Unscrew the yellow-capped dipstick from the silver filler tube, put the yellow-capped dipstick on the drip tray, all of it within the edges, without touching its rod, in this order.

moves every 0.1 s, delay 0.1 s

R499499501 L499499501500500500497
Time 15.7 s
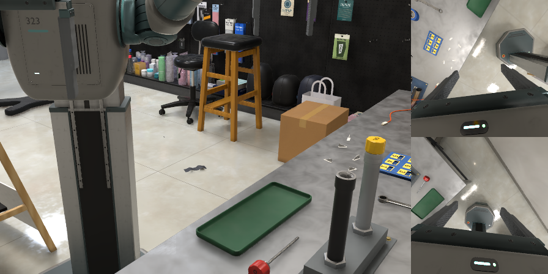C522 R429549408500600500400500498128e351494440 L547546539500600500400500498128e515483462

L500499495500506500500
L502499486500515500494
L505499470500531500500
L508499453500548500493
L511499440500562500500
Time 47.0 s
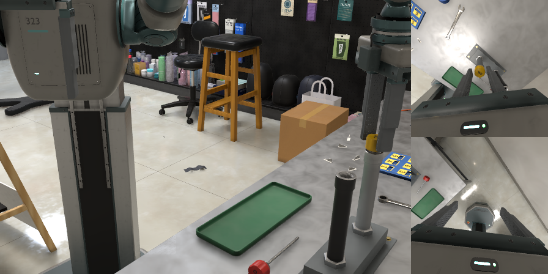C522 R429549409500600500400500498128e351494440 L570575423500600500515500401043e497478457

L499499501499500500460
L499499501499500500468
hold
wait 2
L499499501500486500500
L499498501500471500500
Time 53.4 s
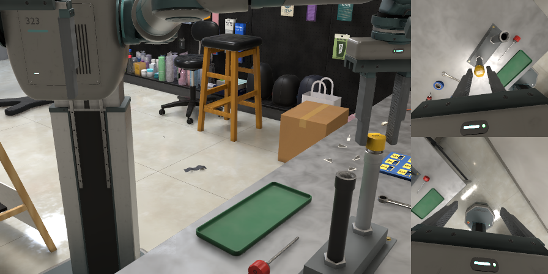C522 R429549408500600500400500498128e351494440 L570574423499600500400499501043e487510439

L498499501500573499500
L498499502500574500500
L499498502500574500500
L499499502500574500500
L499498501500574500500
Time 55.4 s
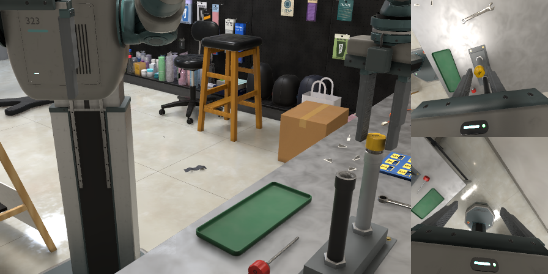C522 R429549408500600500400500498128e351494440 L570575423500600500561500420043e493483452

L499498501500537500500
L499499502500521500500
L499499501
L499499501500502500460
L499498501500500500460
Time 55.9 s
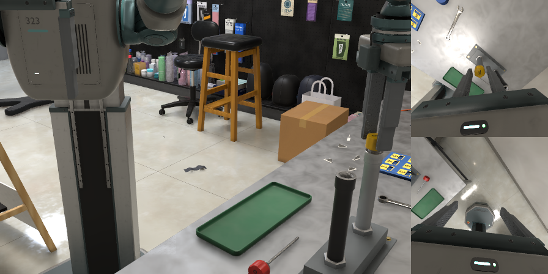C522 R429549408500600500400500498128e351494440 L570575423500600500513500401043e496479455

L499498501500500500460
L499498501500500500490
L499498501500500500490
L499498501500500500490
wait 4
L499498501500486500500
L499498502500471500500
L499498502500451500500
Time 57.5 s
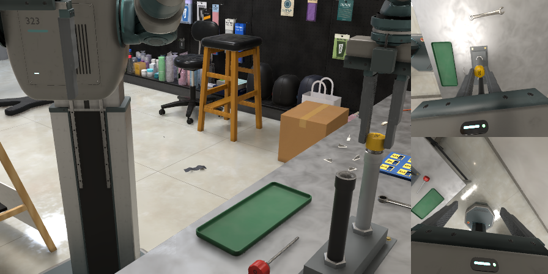C522 R429549408500600500400500498128e351494440 L570575423500600500587500451031e492486450

L499497502500425500500
L499497502501425500500
L499497502501425500500
L499497502500425500500e498520491
L499497501500425500500
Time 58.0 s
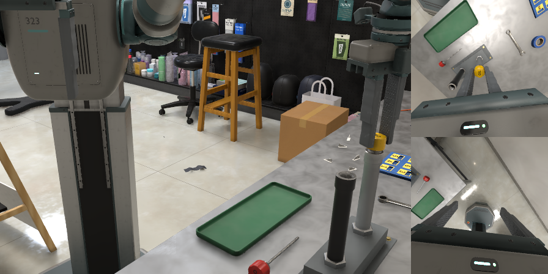C522 R429549408500600500400500498128e351494440 L570575423500600500587500550031e488494444

L499497501500425500500
L499497501500424500500
L499497501500424500500
L499497501500425500500
L499497501500425500500
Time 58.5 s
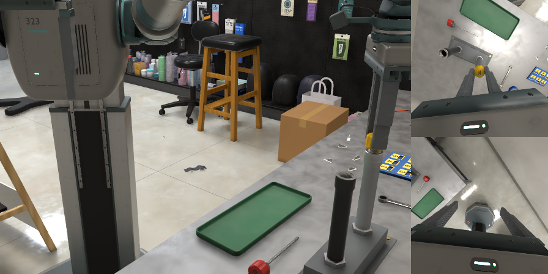C522 R429549408500600500400500498128e351494440 L570575423500600500501500600031e487502441

L499497501500425500500
L499497501500426500500
L499496501500434500500
L499496502500445500500e502508498
L499496502500464500500
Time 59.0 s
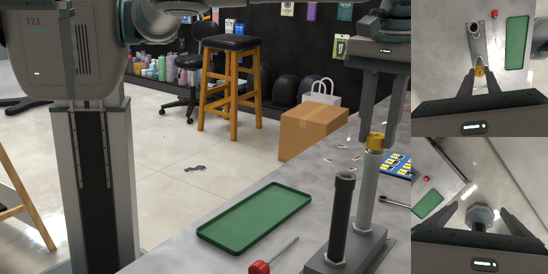C522 R429549408500600500400500498128e351494440 L570574423500600500417500556031e486508439

L499499502500480500500
hold
hold
hold
L498498501
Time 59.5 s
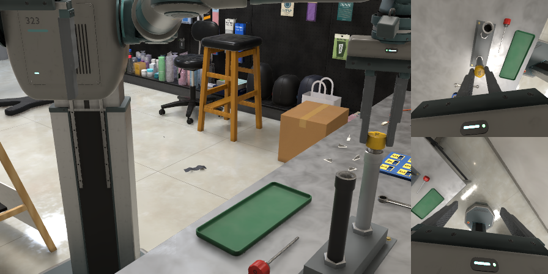C522 R429549408500600500400500498128e351494440 L570574423500600500406500534031e487509439

hold
L498499501
L499500501499500500512
hold
L499499502
hold
L499498502501501499500
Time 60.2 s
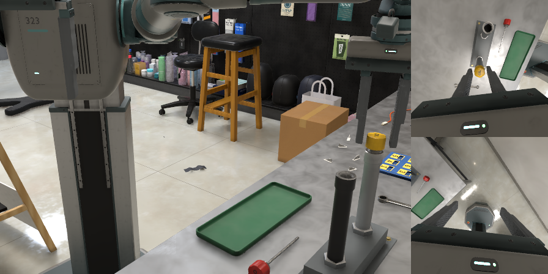C522 R429549408500600500400500498128e351494440 L570574423500600500406500534043e486509439

L499498501504503497500
L499499501507506495500
L499499501511509492500
L499499501513511490500
L499499501515512488500
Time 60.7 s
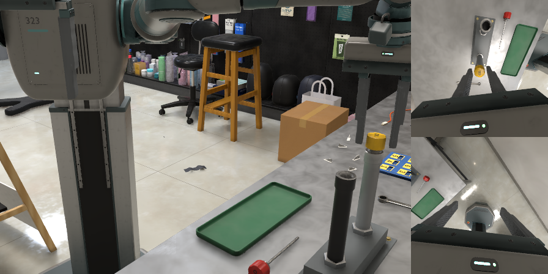C522 R429549408500600500400500498128e351494440 L570574423506600507409502541043e484511438

L499499502516513488500
L499499502516513487500
L499499503517513488500
L500499502516513487500
L500499502516513487500
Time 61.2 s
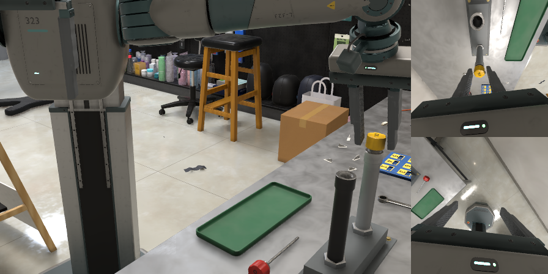C522 R429549408500600500400500498128e351494440 L570575423525593526418506557043e475520435

L500498502516513487500
L499498502517513487500
L500498502517513488500
L500499502517513488500
L500498502516513488500
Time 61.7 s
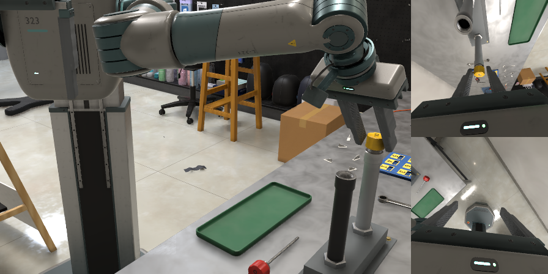C522 R429549408500600500400500498128e351494440 L571575424546580539431505572043e464532433

L500498502514512489500
L499498502512510490500
L499498502508506493500
L499499501
L500498501502501498500
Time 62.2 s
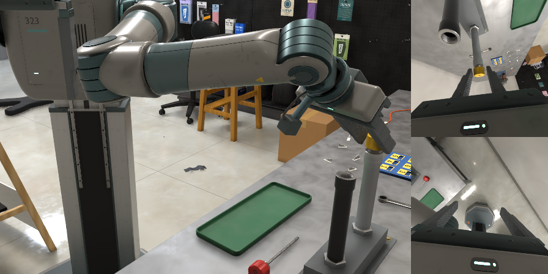C522 R429549408500600500400500498128e351494440 L571574424561566544442500581043e455543433

hold
L499499501500501500460
L499498501500500500460
L498498501500500500469
hold
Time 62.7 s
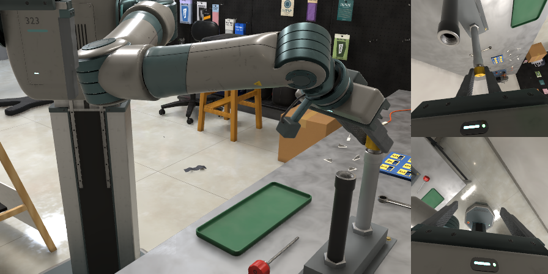C522 R429549408500600500400500498128e351494440 L571574424562565544443499582031e455544434

L498498502500497500500
L498498502500491500500
L498497503500485500500
L498495503500482500500
L498495503500484500500
hold
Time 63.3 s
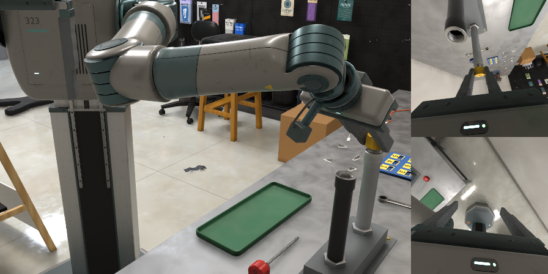C522 R429549408500600500400500498128e351494440 L571574424556564552433499574031e462544433

hold
hold
L499498501
L499498501
hold
L499495501
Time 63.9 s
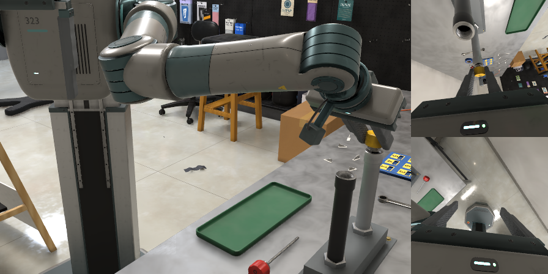C522 R429549408500600500400500498128e351494440 L571573424551564557426499568031e466543433

L499490501
L499476501
L499461501
L499443501e508464500
L499432502
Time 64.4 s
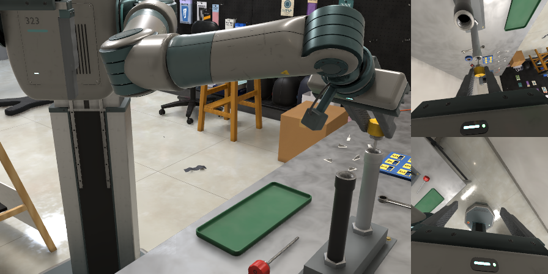C522 R429549408500600500400500498128e351494440 L571566424551564557426499568031e467540433

L499425502
L499423502
L499423502
L500427502
L499438502
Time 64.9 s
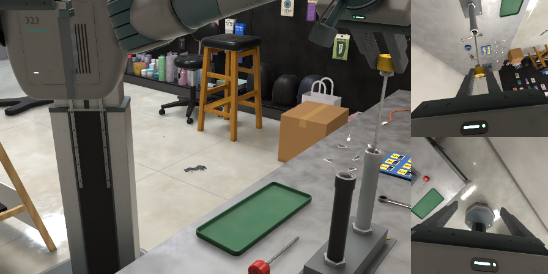C522 R429549408500600500400500498128e351494440 L571537424551565557426499568031e471522434

L499453502
L499471502
hold
hold
hold
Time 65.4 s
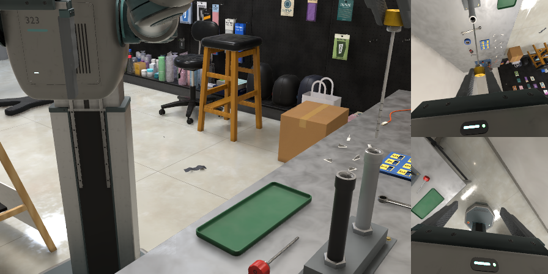C522 R429549408500600500400500498128e351494440 L571523424551564557426499568031e476511436

hold
hold
L497492504498499501500
L495487506495499504500
L491486511490500508500
L488490515486500512500
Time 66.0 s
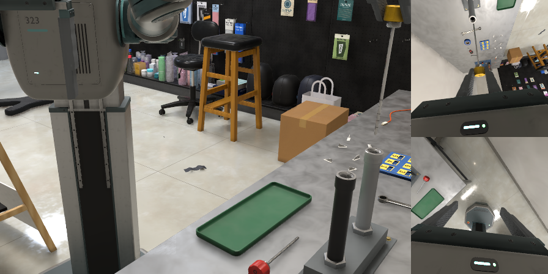C522 R429549408500600500400500498128e351494440 L571521425550567555426499567031e476510437

L484497519483500515500
L482503522481500516500
L481511524481500517500e488470511
L480518525481500517500
L478526527481500518500
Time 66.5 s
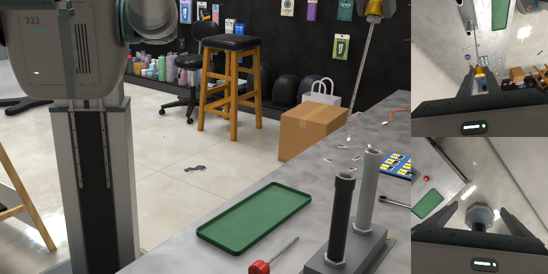C522 R429549408500600500400500498128e351494440 L565521432534587537426500568031e472498440

L478532528481500517500
L477538529481499517500
L476544530481499517500
L476550530481500518500
L476555530481500518500
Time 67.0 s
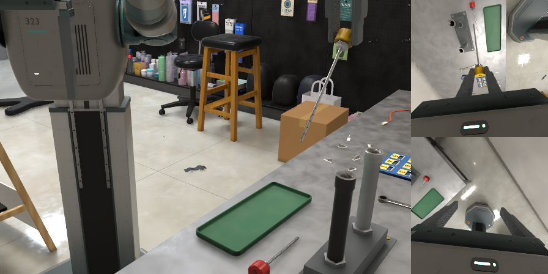C522 R429549408500600500400500498128e351494440 L557536443511599512426500567031e467489444

L478559529481500517500e515489506
L478562528481500517500e523491506
L480564526482500516500e532495506
L480565524482500516500e541501505
L482566522483499515500e548506505
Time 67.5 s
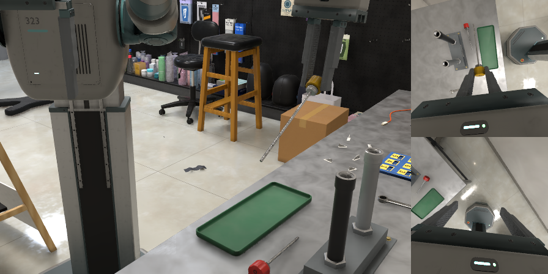C522 R429549408500600500400500498128e351494440 L549561454487598486426500568031e474484447

L483567521484499515500e555511506
L484567520485500514500
L486567519486500512500
L487568517488500511500
L488569516490500509500
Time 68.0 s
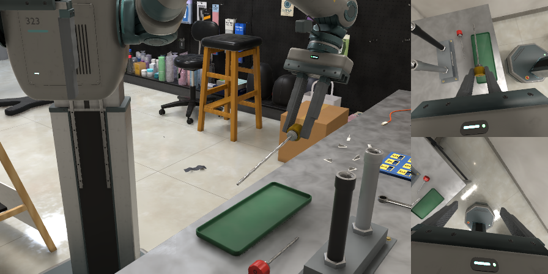C522 R429549408500600500400500498128e351494440 L543589461468588465426500567031e495489449

L489569514492500507500
L491566512494499505500
L493555509496499503500
L496542506
L497525504
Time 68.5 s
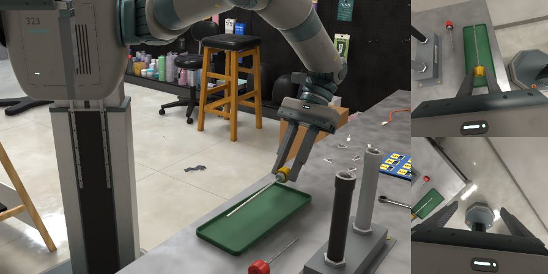C522 R429549408500600500400500498128e351494440 L540615466460581457426499567031e516505451

hold
L499503501
hold
hold
hold
hold
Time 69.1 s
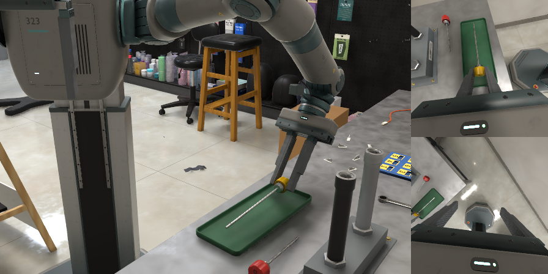C522 R429549408500600500400500498128e351494440 L539620466461581457426500567031e518510451

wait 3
L499499500
L499501500
L499503500
L499504501
L500505501
L500505502
L500505501
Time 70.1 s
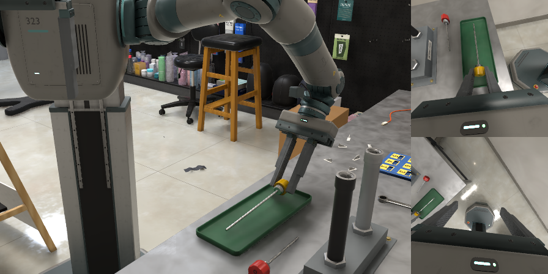C522 R429549408500600500400500498128e351494440 L539621466461581457426500567031e519511451

L499504501
L499504501
L499504501
L499504501
L499503501
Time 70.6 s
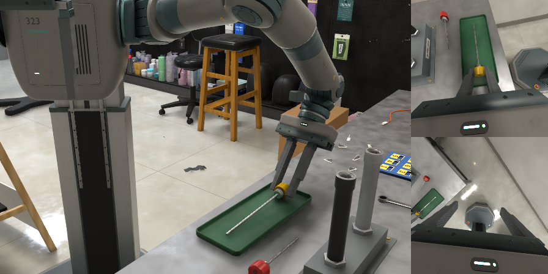C522 R429549408500600500400500498128e351494440 L540624466461581457426500567031e520513451

L499503501
L499499501500500500500
hold
hold
hold
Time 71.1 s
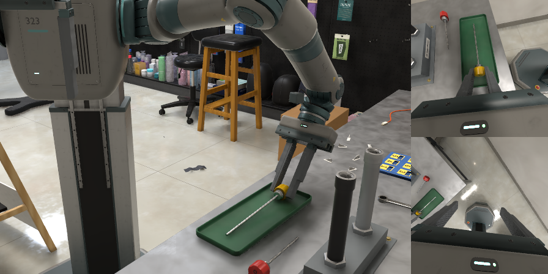C522 R429549408500600500400500498128e351494440 L539624466460581456426500567031e520514452

hold
hold
L499499501500500500516
hold
hold
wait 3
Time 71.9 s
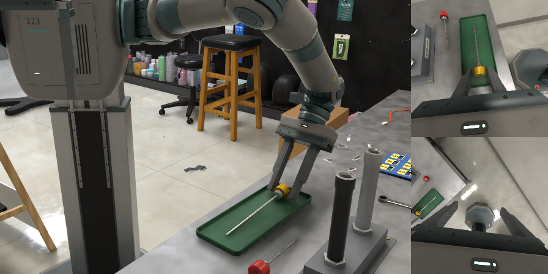C522 R429549408500600500400500498128e351494440 L539624466460581456426499567047e520514451

L499497501
L499490502
L499480502500500500513
L502463504
L504448507500500500512
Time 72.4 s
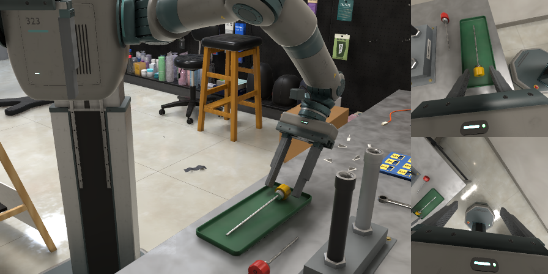C522 R429549408500600500400500498128e351494440 L540621466460581457426499567060e520512452

L510439513
L513438517
L513448518
L511461515
L507477509
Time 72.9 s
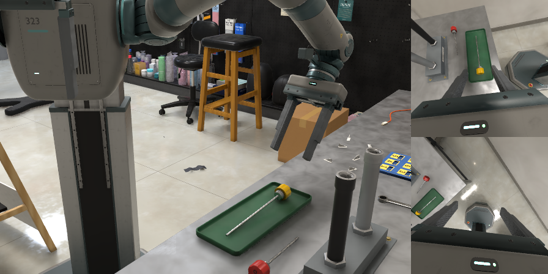C522 R429549409500600500400500498128e351494440 L544599471461581457426500567072e517498455

L503488505
hold
hold
hold
hold
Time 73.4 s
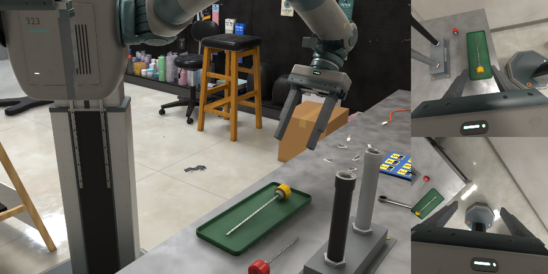C522 R429549408500600500400500498128e351494440 L545595473460581457426499567072e517495456

hold
hold
hold
hold
hold
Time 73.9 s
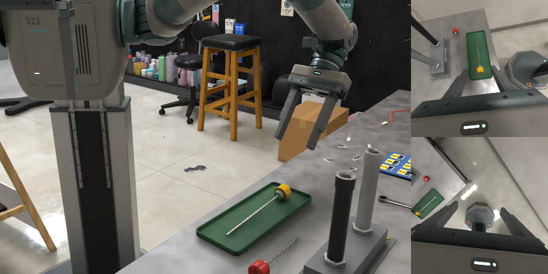C522 R429549408500600500400500498128e351494440 L545595473460581457426499567072e517495457

done
